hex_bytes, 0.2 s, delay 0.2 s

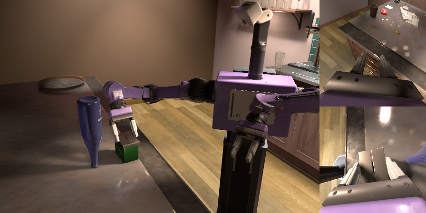R -139 566 1076, 28 83 -49, -87 1 -50, 74. L 267 494 811, -48 57 -66, -81 0 59, 40. Camera 663, 0 37 93, 100 0 0

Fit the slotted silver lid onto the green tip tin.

8008008008008008006A3800800800800800800937
